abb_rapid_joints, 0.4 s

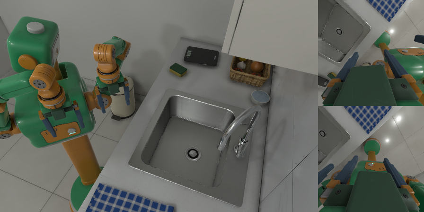R joints 161 -11 -108 53 -15 111 -114, 224 44 1188, 0 0 -100, 0 -100 0, 80. L joints 19 146 27 97 -21 115 -149, 186 218 1187, 1 1 -100, 2 -100 -1, 80. Torso joints 769. Camera 754 131 1820, -60 27 -75, 40 92 1
T_ROB_R: MoveAbsJ [161.3,-10.5,-108.1,52.7,-15.4,110.7,-114.1], vmax, fine, tool0;
T_ROB_R: g_MoveTo 80.0;
T_ROB_L: MoveAbsJ [18.8,146.4,27.5,97.3,-21.2,114.9,-149.2], vmax, fine, tool0;
T_ROB_L: g_MoveTo 80.0;
Set_torso [769.3];

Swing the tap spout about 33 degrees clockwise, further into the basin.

T_ROB_R: MoveAbsJ [161.4,-10.7,-108.1,52.5,-15.4,110.8,-114.0], vmax, fine, tool0;
T_ROB_L: MoveAbsJ [12.5,141.3,29.7,93.6,-37.9,113.0,-143.6], vmax, fine, tool0;
